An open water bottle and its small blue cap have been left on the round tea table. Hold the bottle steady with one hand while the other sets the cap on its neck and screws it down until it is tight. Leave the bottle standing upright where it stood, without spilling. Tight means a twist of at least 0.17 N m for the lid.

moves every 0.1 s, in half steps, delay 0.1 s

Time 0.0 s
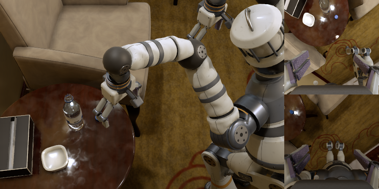C558 R558719449500600500571500570120e609695478 L488721379500600500571500570120e539694411

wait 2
L498504502498498498500
L495510505499496494500e494502497
L491516507497492490500e491502493
L488522511496490487500e489502490
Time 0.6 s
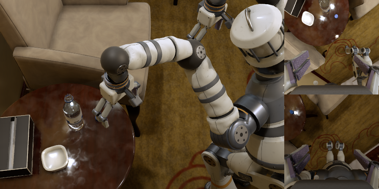C558 R558719449500600500571500570120e609695478 L487722380503600499570498571120e538694411

L486526514492488485500e485504490
L481532520490486485500e483506490
L479536523488484484500e480506487
L478538531488482484500e478508485
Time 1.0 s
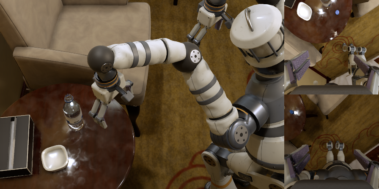C558 R558719449500600500571500570120e609695478 L484728383514599494563496578120e535695408

L475538535486480486500e476508483
L472538543485478490500e474508480
L471536549486478496500e474508480
L470530555488476500500e475512478
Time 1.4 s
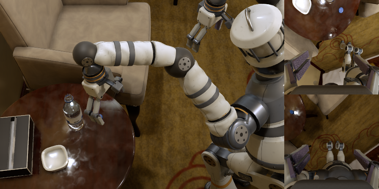C558 R558719449500600500571500570120e609694478 L479736391525596486551499586120e530697405

L470524560489474507500e473512476
L469514566494470513500e475512476
L468504572499466520500e477512475
L469492568505464523500e477512475
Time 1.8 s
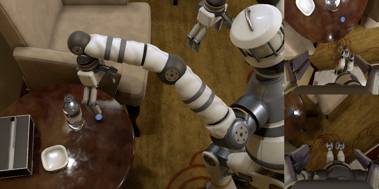C558 R558719449500600500571500570120e609695478 L473740403523596483533508594120e525700401

L470486560511462522500e477510473
L473486547514466518500e479510473
L478494529513474512500e481510475
L482506514509486505500e483512477
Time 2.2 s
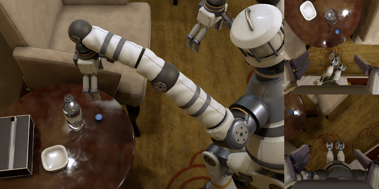C558 R558719449500600500571500570120e609694478 L467738414513599493509506599120e520703396

L485518504506500501500e483512477
L486524498502510500500e485512478
L486522496500516502500e487510478
L486516496499518504500e489508480
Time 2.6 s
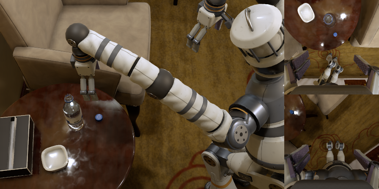C558 R558719449500600500571500570120e609695478 L464741415512599496509503600120e516706392

L484508498501518506500e489508478
L480502499503518510500e489506478
L476496499504516513500e491506477
L476490499504512515500e493504479
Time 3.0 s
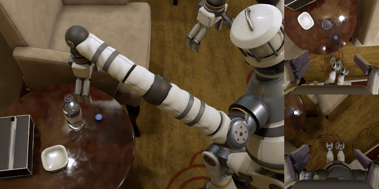C558 R558719449500600500571500570120e609694478 L461743414506600495521503598120e514708388

L474484498506510517500e493502475
L474482497506508517500e493504477
L475478495506506517500e495504479
L475478493506504515500e496504481
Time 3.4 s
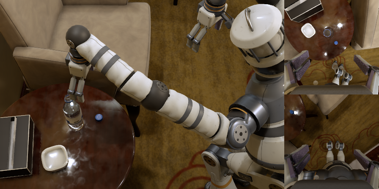C558 R558719449500600500571500570120e609695478 L456740413496600499527502596120e512709384

L477478493508504515500e493500479
L479478493506502513500e498502484
L481480491506500513500e496502483
L485484494505500511500e496502487
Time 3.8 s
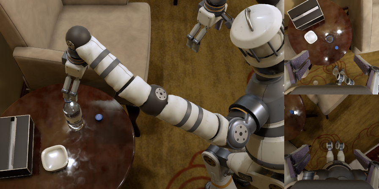C558 R558719449500600500571500570120e609695478 L451735412486599504529501596120e512709380

L489488494503500508500e497502490
L492492497e501500496
L496496497e500500498
Le500500500
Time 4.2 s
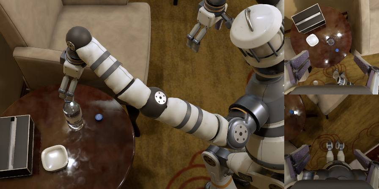C558 R558719449500600500571500570120e609695478 L449733411481598505529500596120e511709378

hold
hold
R486518502507494507480 L490524503502500500460
R469538504514486514500 L479550505502500500460
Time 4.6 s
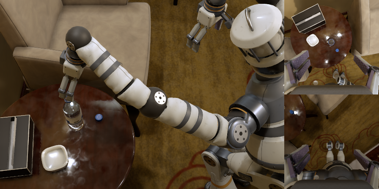C558 R557720449499600500571500570120e609694478 L449733411481598506529500596120e511709378

R449562507521476523500 L467582506500500500460
R434574509524470530500 L464594509
R428582510525468536500 L469590508500500502460
R426584508525466540500e488544541 L477576505502500502467
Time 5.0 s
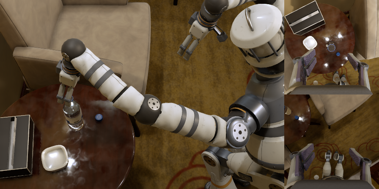C558 R547732450482597514559499581100e608697481 L443749412481598505529500596082e508716376

R428584508523466541500e479566550 L486556502
R427584506520466543500e479576552 L492546503502500500460
R425584506518466545500e488568547 L494526503500500500460
R427582502516466547500e494564544 L498510502500500500460
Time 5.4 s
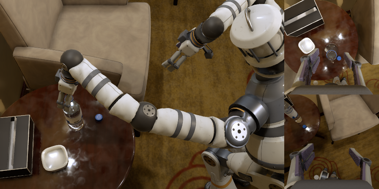C558 R532749452453586521539499592100e604708489 L440761413481598506529500596063e506722373

R427582500514466548500 L500500500500500500462
R426580496511468550500
R425578490509468554500
R428572482507470555500 L500500500
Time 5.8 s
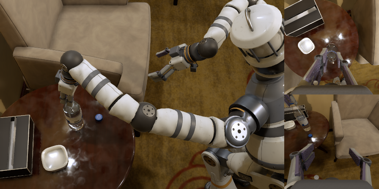C558 R517766452424564515519499598100e602721496 L440761413481598506529500596025e505722373

R433564477505472555500e486618516
R439556472503476553500e489624507
R453544475500482544500
R468530482500488532500
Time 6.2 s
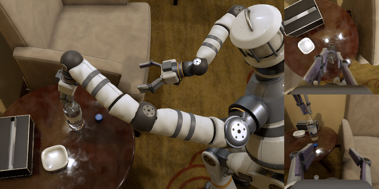C558 R503778447406533502502500600100e599742498 L440761413481598506529500596025e505722373

R483518492500492518500
hold
hold
R502500500500500502500
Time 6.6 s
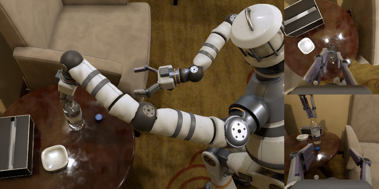C558 R500781445403522497497500600100e599753497 L440761413481598506529500596025e505722373

R500500500
hold
hold
L500482500
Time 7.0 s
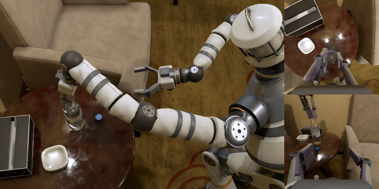C558 R500781445402522497497500600100e599753497 L440761413481598506529500596025e505722373

L504464503
L524456517
L546464532e506488485
L565480543502500500500
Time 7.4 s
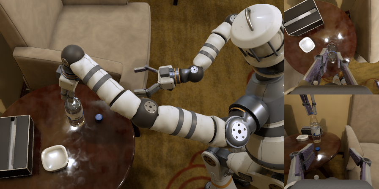C558 R500781445402522497497500600100e599753497 L443755415481598505529501596025e506720375

L574490548
L578496553
L578498553
L578498553
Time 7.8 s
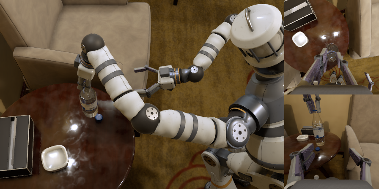C558 R500781445402522497497500600100e599753497 L457754425480598506529500596025e507718370

L580496553e503494508
L579496555e502496516
R498500500 L578498553
R484504500 L578498553
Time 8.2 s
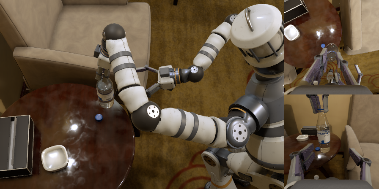C558 R500781445402522497497500600100e599753497 L472753435480598506529500596025e507717371

R466508499 L574500550
R452510500 L557510538
R446512499 L533520523
R450512497 L515516510
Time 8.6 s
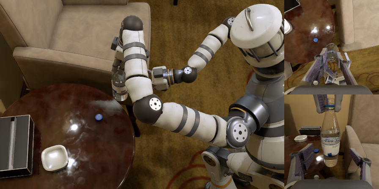C558 R493783445402522497497500600100e596754494 L485755444480598506529500596025e509714376

R462508499
R480504499
L502498500
hold
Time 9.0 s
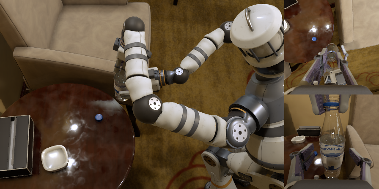C558 R486784445402522497497500600100e592755489 L486757445481598506529500596025e508715376

R500500500500502500460
R500500500500502500460
R500500498500500500460 L500496500
R500498500
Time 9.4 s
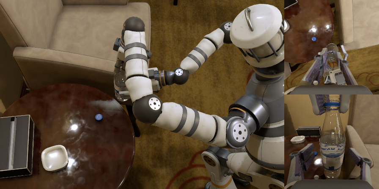C558 R486784445402522498498500600100e592755488 L486757445481598506529500596025e508715376

hold
R500500500500500500461
R500500500
hold
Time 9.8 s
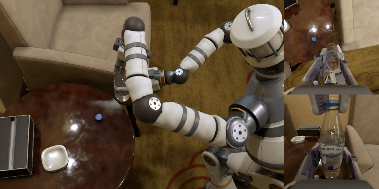C558 R486784445402522498498500600060e592755489 L486757445481598506529500596025e508715376

hold
hold
hold
hold
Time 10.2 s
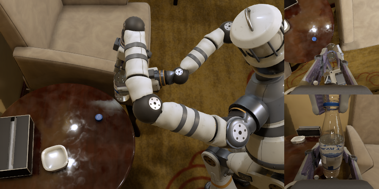C558 R486784445402522498498500600059e592755489 L486757445481598506529500596024e508715377

L500500500500500500533
hold
hold
hold
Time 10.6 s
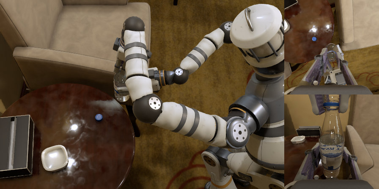C558 R486784445402522497498500600059e592755489 L486757445481598506529500596025e508715377

R500498500500500500490
hold
hold
hold
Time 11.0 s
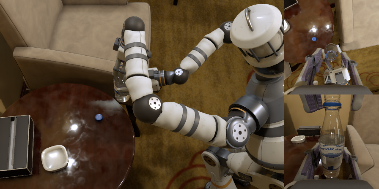C558 R486784445403522497497500600060e592755488 L486757445481598506529500596057e508715377

L504488499
L506464497
L496450481500502500500
L472452456500506500500e500500472
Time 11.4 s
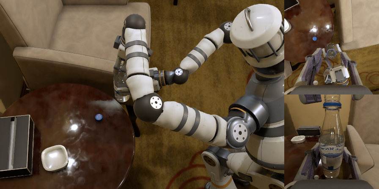C558 R486784445403522497497500600060e592755488 L487752444481598506529500596058e509713377

R500498500 L447474432500508500500
L432498422500510500500
L433528426500510500500
L442560436500510500500
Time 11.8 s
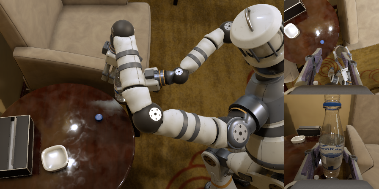C558 R486784445403522497497500600060e592755489 L476748431482598508535499594057e509715369

L456588452498510502500
L470602466498510502500
L481608477500510502500
L486610482500508500500e492552471
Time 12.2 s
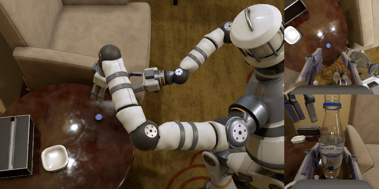C558 R486784445403522497497500600060e592755489 L468766422482598508541500591058e507723359

L490612486500508500500
L491610489500508500500
L493596491
L495572491502504500500
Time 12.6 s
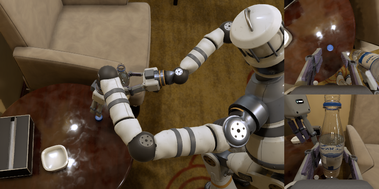C558 R486784445403522497497500600060e592755489 L466788420482598509546500589058e505732354

L497544495
L498520498
hold
hold
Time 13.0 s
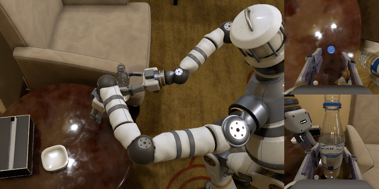C558 R486784445403522497497500600060e592755489 L465796419483598510548500588058e505735353

hold
hold
L498512500
L496526501498500500500
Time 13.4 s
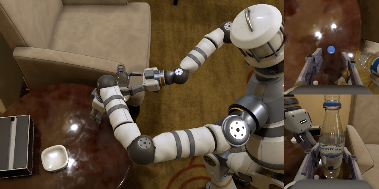C558 R486784445403522497497500600060e592755489 L465796419482598510547499588058e505735352

L494538503
L494540503
L494538501
L496530501
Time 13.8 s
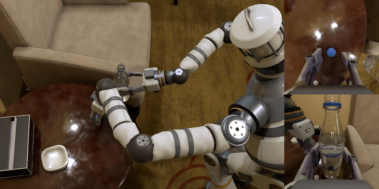C558 R486784445403522497497500600060e592755489 L464804419483598509547500588058e504737354

L498516502
hold
hold
L500500500500500500466
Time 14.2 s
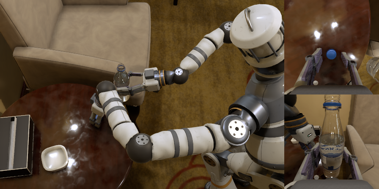C558 R486784445403522497497500600060e592755489 L464807419483598509547500588058e504738355

hold
hold
hold
hold
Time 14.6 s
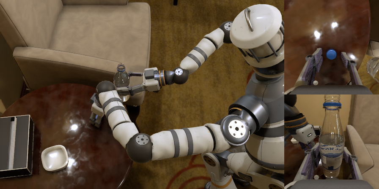C558 R486784445403522497497500600060e592755489 L464807419483598509547500588050e504738355

hold
hold
hold
L500500498500500500492
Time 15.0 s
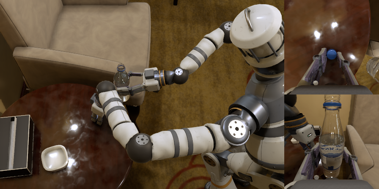C558 R486784445403522497497500600060e592755489 L464807419483598509548500588030e504738355

hold
hold
hold
hold
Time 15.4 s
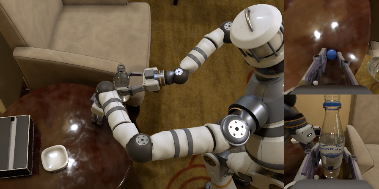C558 R486784445403522497497500600060e592755489 L464807419483598509548500588030e504738355

hold
L504474501500484500500
L510444501500464500500
L515414510500442500500e500476512
